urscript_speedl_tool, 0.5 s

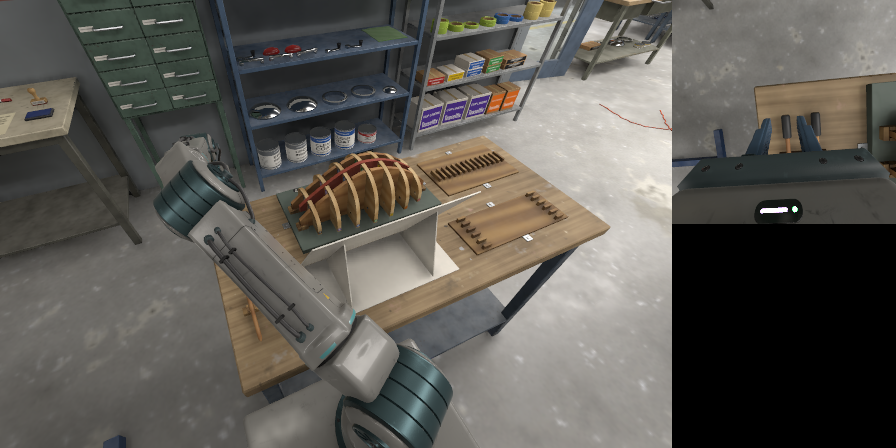R -354 642 688, -12 96 26, 92 0 40, 36. Base. Camera 1610, 0 74 67, 100 0 0

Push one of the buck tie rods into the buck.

speedl(in_tool([-0.033, 0.001, 0.093, -0.01, 0.00, -0.01]), a=5)
rq_move(172)
set_base([0.000, 0.000, 0.000])
